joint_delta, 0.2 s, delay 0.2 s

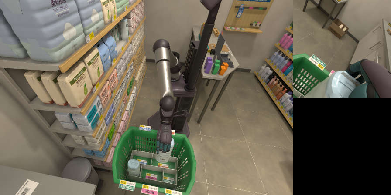R joints -54 45 36 79 -39 29 18, 181 635 990, 0 0 -100, 10 100 0, 49, tips 16 12 125, 21 76 125, 4 77 126, -12 71 122, -28 105 102. Torso joints 683. Base. Camera 303 1001 1702, -2 -72 -69, -100 0 2

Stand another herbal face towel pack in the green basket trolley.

R496500498499499501503485t500505500i500498499m500499500r500498500l500498501 B488505500
